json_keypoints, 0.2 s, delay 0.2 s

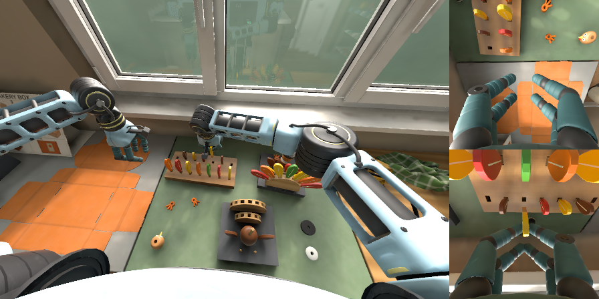R 542 101 141, 36 -1 -93, 3 100 0, 3, tips 19 -7 130, 19 12 130, -19 5 130, -19 -5 130. L 412 338 221, 0 0 -100, -100 1 0, 24, tips 19 20 131, 19 -20 131, -19 -20 131, -19 20 131. Base. Camera 130 10 634, 62 6 -78, 9 -100 0
{"right": {"points": [498.8, 101.9, 252.6, 542.1, 89.4, 140.8, 542.8, 112.7, 140.8], "thumb": [18.6, -7.3, 129.8], "index": [18.6, 12.1, 130.2], "middle": [-18.6, 5.2, 129.6], "ring": [-18.6, -5.3, 129.6]}, "left": {"points": [411.6, 338.3, 341.0, 389.9, 338.4, 221.0, 434.0, 337.8, 221.1], "thumb": [18.9, 20.0, 130.7], "index": [18.6, -20.3, 131.2], "middle": [-18.6, -19.7, 131.4], "ring": [-18.6, 19.6, 130.7]}, "base": [0.0, 0.0, 0.000]}

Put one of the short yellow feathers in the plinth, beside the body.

{"right": {"points": [456.0, 12.6, 315.1, 522.1, 22.7, 214.9, 516.1, 41.8, 214.9], "thumb": [18.6, 5.4, 123.5], "index": [18.6, -8.4, 120.3], "middle": [-18.6, -13.3, 118.7], "ring": [-18.6, 13.3, 118.7]}, "left": {"points": [411.4, 338.2, 341.2, 389.8, 338.3, 221.1, 433.9, 337.7, 221.2], "thumb": [18.9, 20.7, 130.7], "index": [18.6, -20.6, 131.1], "middle": [-18.6, -19.6, 131.5], "ring": [-18.6, 19.2, 130.6]}}
